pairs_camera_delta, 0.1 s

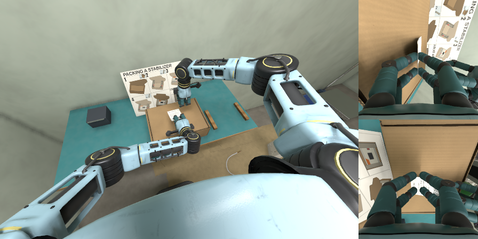R 22 -95 691, -1 54 84, 30 80 -51, 4, tips 19 -11 131, 19 10 131, -19 11 132, -19 -10 131. L -6 -3 674, -27 -44 85, -13 -86 -49, 0, tips 19 5 130, 19 -7 129, -19 -7 130, -19 5 131. Base. Head -18 57. Camera 718, 0 -54 -84

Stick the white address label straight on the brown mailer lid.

R: position x=-6 y=+8 z=+6 rotation rx=+0.1 ry=-0.1 rz=+0.1 grip=+1 thumb thumb_x=+0 thumb_y=+0 thumb_z=+0 index index_x=+0 index_y=+0 index_z=+0 middle middle_x=+0 middle_y=+0 middle_z=+0 ring ring_x=+0 ring_y=+0 ring_z=+0 | L: position x=+2 y=+12 z=+8 rotation rx=-0.1 ry=+0.0 rz=+0.0 thumb thumb_x=+0 thumb_y=-8 thumb_z=-4 index index_x=+0 index_y=+13 index_z=-6 middle middle_x=+0 middle_y=+13 middle_z=-6 ring ring_x=+0 ring_y=-16 ring_z=-8 | base forward=+0 left=+0 turn_left=+0.0 | head pan=+0.1 tilt=+0.0
